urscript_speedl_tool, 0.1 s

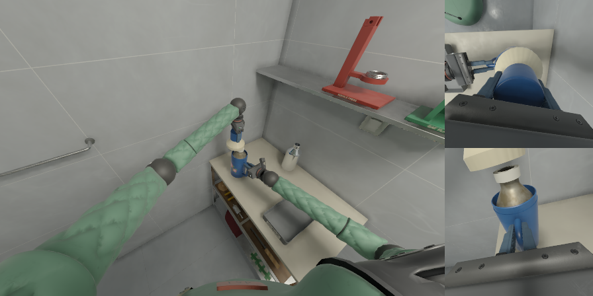R 158 746 639, -50 35 79, 85 0 53, 15. L 82 584 729, 1 100 0, -29 0 96, 69. Base. Camera 915, 0 68 73, 100 0 0

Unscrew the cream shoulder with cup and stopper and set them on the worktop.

speedl(in_tool([0.001, -0.003, 0.002, 0.00, 0.00, 0.00]), a=5) # right
rq_move(255) # right
speedl(in_tool([0.145, 0.163, 0.054, -0.04, -0.01, 0.15]), a=5) # left
rq_move(118) # left
set_base([0.000, 0.000, 0.00])
